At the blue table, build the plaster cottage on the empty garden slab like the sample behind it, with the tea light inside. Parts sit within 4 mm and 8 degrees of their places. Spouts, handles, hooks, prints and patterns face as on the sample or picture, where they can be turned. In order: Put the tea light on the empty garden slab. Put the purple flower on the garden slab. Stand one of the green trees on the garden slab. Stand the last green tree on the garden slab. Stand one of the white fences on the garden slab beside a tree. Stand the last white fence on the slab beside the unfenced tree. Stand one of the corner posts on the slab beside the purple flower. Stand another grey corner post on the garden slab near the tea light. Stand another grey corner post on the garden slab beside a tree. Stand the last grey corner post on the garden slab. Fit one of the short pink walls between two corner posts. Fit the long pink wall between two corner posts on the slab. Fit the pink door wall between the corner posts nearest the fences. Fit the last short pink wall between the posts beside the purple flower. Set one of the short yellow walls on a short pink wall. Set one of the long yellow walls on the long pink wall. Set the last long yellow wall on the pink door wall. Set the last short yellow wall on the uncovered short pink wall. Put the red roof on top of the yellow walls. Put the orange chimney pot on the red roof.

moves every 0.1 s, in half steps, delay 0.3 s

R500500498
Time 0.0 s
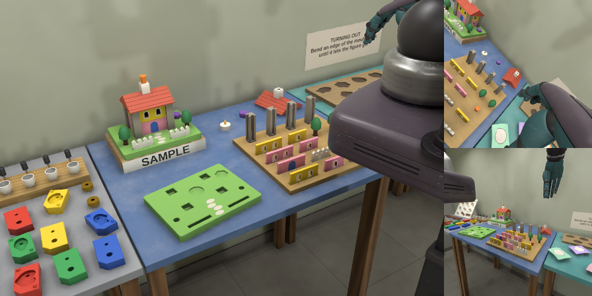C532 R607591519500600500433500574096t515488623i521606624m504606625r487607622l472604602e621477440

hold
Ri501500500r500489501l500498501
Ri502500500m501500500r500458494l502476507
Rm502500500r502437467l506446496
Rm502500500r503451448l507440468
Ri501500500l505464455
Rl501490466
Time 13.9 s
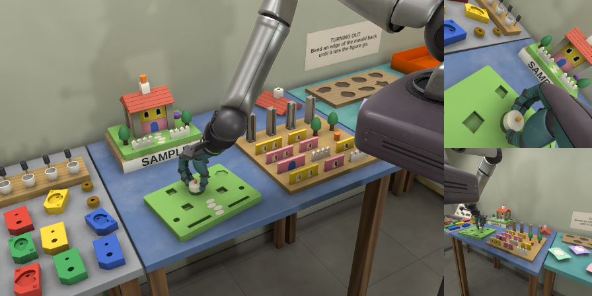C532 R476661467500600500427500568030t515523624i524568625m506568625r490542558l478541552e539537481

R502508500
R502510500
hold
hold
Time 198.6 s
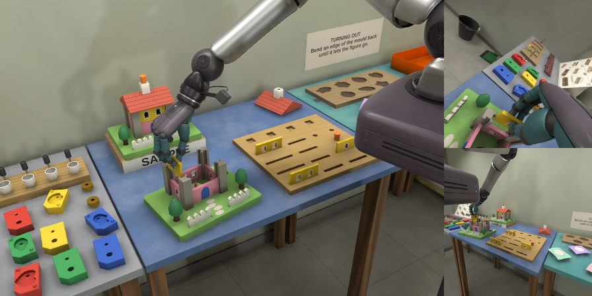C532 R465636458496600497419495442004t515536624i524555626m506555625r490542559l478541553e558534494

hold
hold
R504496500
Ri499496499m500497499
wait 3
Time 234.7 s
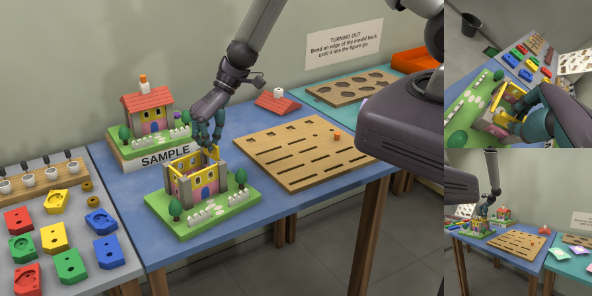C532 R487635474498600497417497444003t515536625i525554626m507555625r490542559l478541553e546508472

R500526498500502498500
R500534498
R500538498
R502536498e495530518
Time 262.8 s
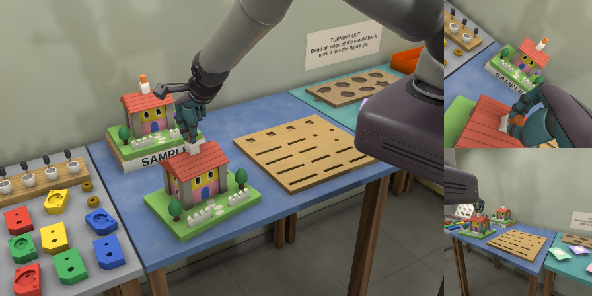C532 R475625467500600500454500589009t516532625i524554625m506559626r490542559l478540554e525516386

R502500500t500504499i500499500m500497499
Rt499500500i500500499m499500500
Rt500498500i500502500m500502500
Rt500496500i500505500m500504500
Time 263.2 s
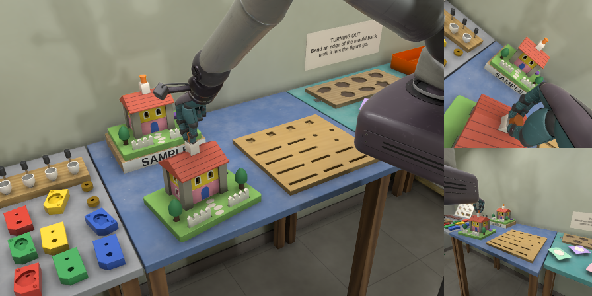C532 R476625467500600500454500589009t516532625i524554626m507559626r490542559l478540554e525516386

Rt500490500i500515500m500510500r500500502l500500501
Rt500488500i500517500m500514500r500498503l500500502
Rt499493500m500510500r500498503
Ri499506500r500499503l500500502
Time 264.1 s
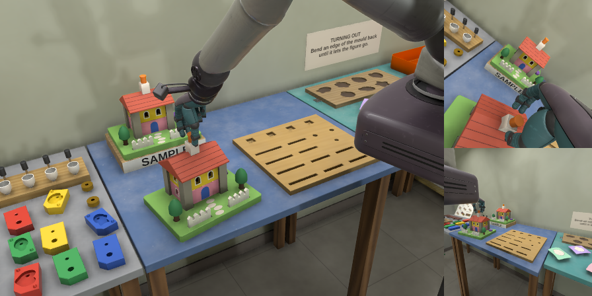C532 R475625467500600500454500589038t515520625i524573626m506574626r490540563l478540556e525516387

R504486500
R504470500
R504452500
R510432508
R525416519
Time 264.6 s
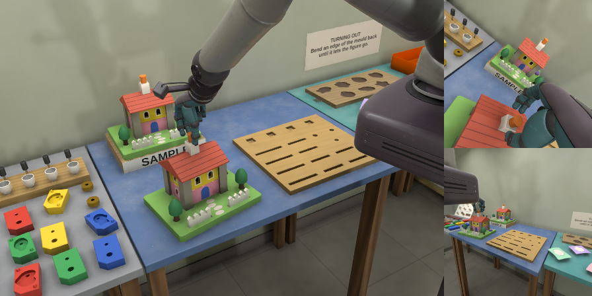C532 R475624467500600500454500589039t515520625i523574626m506574626r490540566l479539559e526516386

R547416541
R572430564
R592452581
R605474591
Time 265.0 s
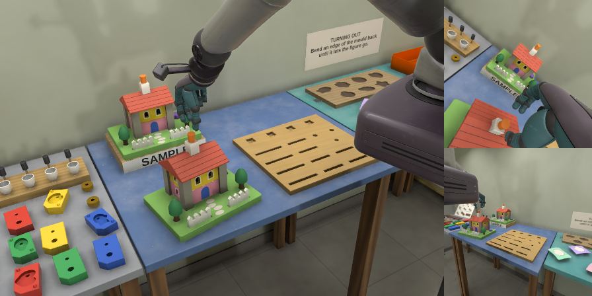C532 R477613469500600500454500589039t515520625i523574626m506574626r490540566l479539559e529511385

R607488593
R605494591
R594496581
R582496568
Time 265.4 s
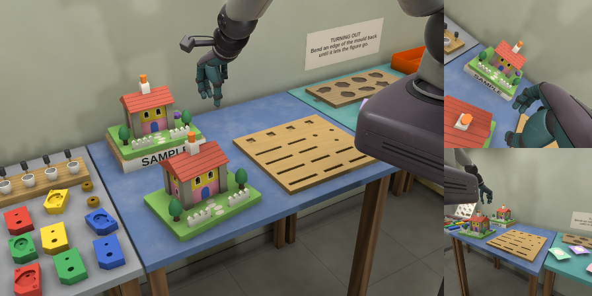C532 R492606482500600500454500589039t515520625i523574626m506574626r490540566l479539559e536495399

R563496552
R545496537
R529498523
hold
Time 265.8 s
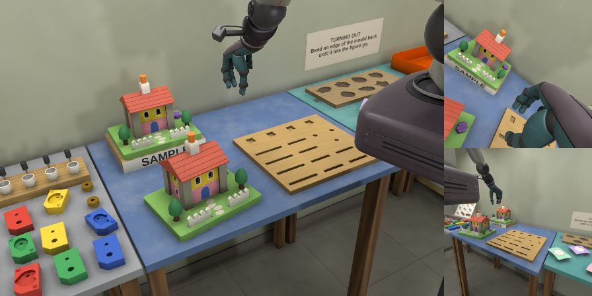C532 R505606494500600500454500589039t515520625i523574626m506574626r490540566l479539559e546483424

hold
hold
hold
hold
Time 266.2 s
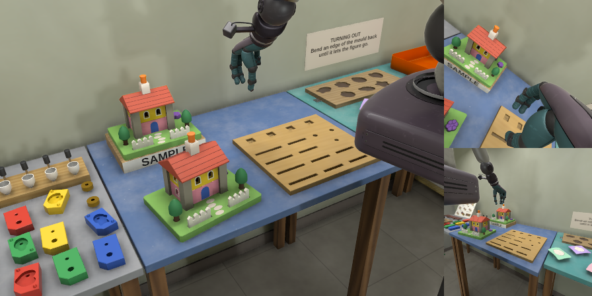C532 R511605499500600500454500589039t515520625i523574626m506574626r490540566l479539559e551481433

hold
hold
hold
hold
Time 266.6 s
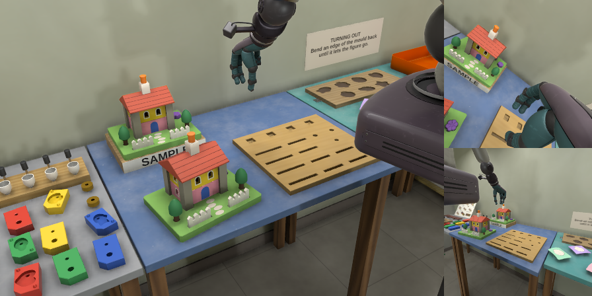C532 R511605499500600500454500589039t515520625i523574626m506574626r490540566l479539559e551481433

hold
hold
hold
hold
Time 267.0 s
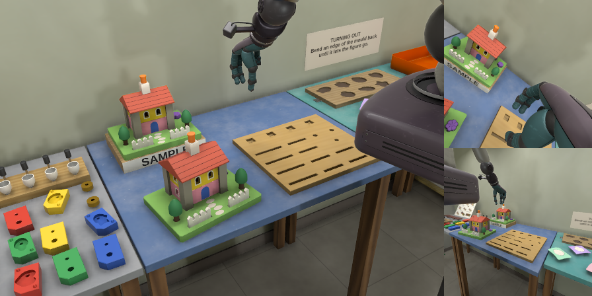C532 R511605499500600500454500589039t515520625i523574626m506574626r490540566l479539559e551481433

done
